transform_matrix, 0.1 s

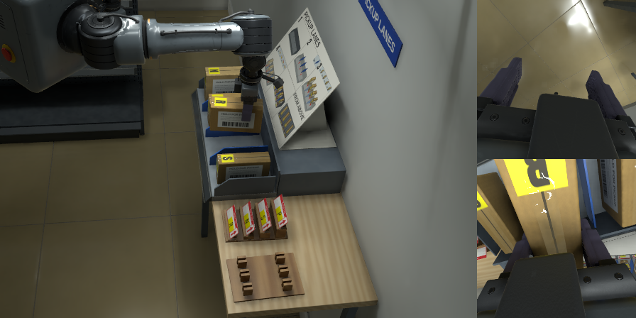R 498 -338 199, -2 2 -100, 79 62 0, 62. L 537 315 154, 0 0 -100, 0 -100 0, 94. Base. Camera -671 -1137 1397, 58 40 -71, 62 -78 7
right matrix: -0.617 0.787 -0.019 0.498 0.787 0.617 0.020 -0.338 0.027 -0.002 -1.000 0.199; gripper: 0.062
left matrix: 1.000 0.000 0.000 0.537 0.000 -1.000 0.000 0.315 0.000 0.000 -1.000 0.154; gripper: 0.094
base: 0.000 0.000 0.000

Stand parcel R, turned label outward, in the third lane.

right matrix: -0.714 0.699 -0.029 0.501 0.699 0.715 0.027 -0.340 0.040 -0.001 -0.999 0.173; gripper: 0.052
